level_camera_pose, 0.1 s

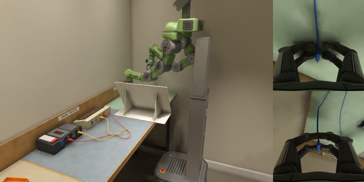R 117 440 1977, -18 98 13, -4 12 -99, 0, tips 18 -6 129, 18 5 129, -18 10 128, -18 -10 128. L -78 663 1811, 0 100 0, 24 0 -97, 19, tips 19 17 130, 18 -17 130, -18 -17 130, -18 17 130. Base. Camera 660, -1 31 95, 100 2 0
R529610744482598513496512401000t500500500i500500500m500500500r500500500 L481666703500600500524500403019t500500500i500500500m500500500r500500500 B500500500

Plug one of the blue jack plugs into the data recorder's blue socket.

Rt501518486i500473477m500474480r500527480 L481667703500600500523500403009t500495500i500505500m500505500r500495500
